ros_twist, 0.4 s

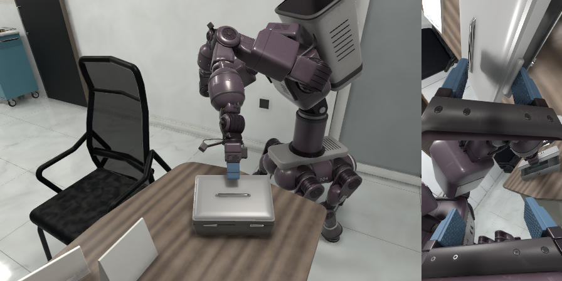R 467 -75 412, -9 98 -17, 91 1 -41, 94. L 638 474 135, 19 59 -78, -24 -74 -62, 69. Camera 892 1187 713, -21 -84 -50, -96 27 -3

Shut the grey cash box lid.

right_twist: {linear: {x: 0.000, y: 0.000, z: 0.000}, angular: {x: 0.00, y: 0.00, z: 0.00}}
right_gripper: {position: 0.094}
left_twist: {linear: {x: -0.005, y: -0.012, z: -0.107}, angular: {x: -0.17, y: 0.06, z: 0.00}}
left_gripper: {position: 0.081}
